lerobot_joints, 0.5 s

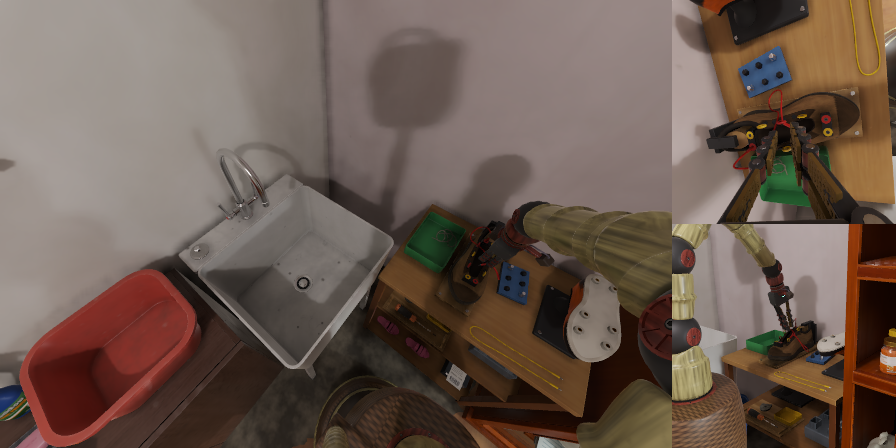R joints -10 5 30 97 -10 33 -62, 622 82 161, 28 -5 -96, -95 15 -29, 21. Torso joints 160. Base. Head 39 54. Camera 33 238 841, 46 37 -81, 62 -78 0
{"j1.pos": -10.4, "j2.pos": 5.1, "j3.pos": 29.9, "j4.pos": 96.7, "j5.pos": -10.4, "j6.pos": 32.8, "j7.pos": -62.3, "grip.pos": 16, "t1.pos": 159.5, "forward.pos": 0.0, "left.pos": 0.0, "turn_left.pos": 0.0, "pan.pos": 38.6, "tilt.pos": 53.9}

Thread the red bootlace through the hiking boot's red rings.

{"j1.pos": -9.4, "j2.pos": 3.1, "j3.pos": 31.5, "j4.pos": 99.9, "j5.pos": -7.5, "j6.pos": 25.2, "j7.pos": -74.0, "grip.pos": 16, "t1.pos": 159.5, "forward.pos": 0.1, "left.pos": -0.1, "turn_left.pos": 0.0, "pan.pos": 38.5, "tilt.pos": 53.9}
